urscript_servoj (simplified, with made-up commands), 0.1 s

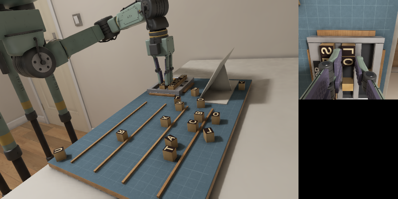R joints -77 99 79 110 -102 -97 65, 652 160 67, 0 0 -100, -98 17 0, 21. Torso joints 583. Base. Camera 893 -506 295, -40 83 -39, 92 36 -16
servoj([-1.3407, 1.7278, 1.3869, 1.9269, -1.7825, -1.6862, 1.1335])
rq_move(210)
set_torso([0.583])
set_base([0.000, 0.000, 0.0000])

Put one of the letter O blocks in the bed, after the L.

rq_move(179)
